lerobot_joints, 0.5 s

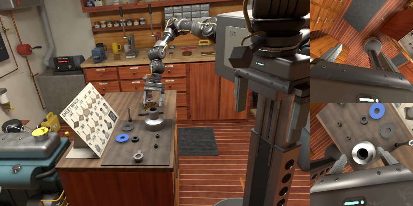R joints 36 90 -70 123 -35 -11 -107, 357 -450 169, 33 27 -91, 63 -78 0, 93. L joints -23 142 28 100 -73 45 131, 467 428 543, 0 0 -100, 0 -100 0, 110. Torso joints 935. Base. Camera 772 694 771, -31 -84 -44, -92 39 -9
{"right_j1.pos": 35.9, "right_j2.pos": 90.3, "right_j3.pos": -70.1, "right_j4.pos": 122.9, "right_j5.pos": -35.1, "right_j6.pos": -11.2, "right_j7.pos": -107.4, "right_grip.pos": 85, "left_j1.pos": -23.2, "left_j2.pos": 142.4, "left_j3.pos": 28.0, "left_j4.pos": 99.8, "left_j5.pos": -73.0, "left_j6.pos": 44.6, "left_j7.pos": 130.8, "left_grip.pos": 100, "t1.pos": 934.8, "forward.pos": 0.0, "left.pos": 0.0, "turn_left.pos": 0.0}

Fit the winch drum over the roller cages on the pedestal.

{"right_j1.pos": 35.1, "right_j2.pos": 89.6, "right_j3.pos": -70.7, "right_j4.pos": 122.3, "right_j5.pos": -33.8, "right_j6.pos": -12.3, "right_j7.pos": -108.1, "right_grip.pos": 85, "left_j1.pos": -23.3, "left_j2.pos": 142.4, "left_j3.pos": 28.0, "left_j4.pos": 99.8, "left_j5.pos": -73.0, "left_j6.pos": 44.6, "left_j7.pos": 130.8, "left_grip.pos": 100, "t1.pos": 934.8, "forward.pos": 0.0, "left.pos": 0.0, "turn_left.pos": 0.0}
